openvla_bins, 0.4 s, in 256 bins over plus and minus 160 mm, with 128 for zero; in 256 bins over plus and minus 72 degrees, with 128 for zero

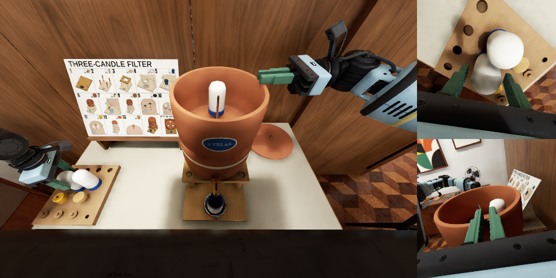R 136 -153 342, -100 5 3, -2 -78 63, 12. L -512 141 505, 0 63 78, 38 72 -58, 62. Base. Head 0 51. Camera 556, 0 -63 -78

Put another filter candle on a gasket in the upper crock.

128 128 128 128 128 128 27 128 129 129 128 129 127 82 128 128 128 128 128
